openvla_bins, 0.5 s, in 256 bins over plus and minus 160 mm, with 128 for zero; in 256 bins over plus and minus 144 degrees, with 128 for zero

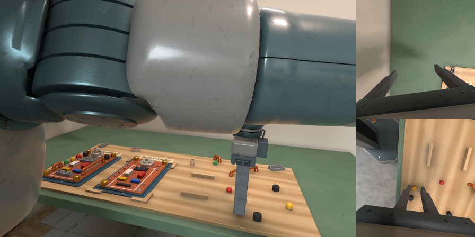R 142 195 535, -2 98 21, 33 -19 93, 35. L -479 -5 1033, -3 98 20, 100 4 -5, 128. Base. Camera 328, 3 -98 -20

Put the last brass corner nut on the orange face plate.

128 132 128 128 128 128 69 128 128 128 128 128 128 255 128 128 128
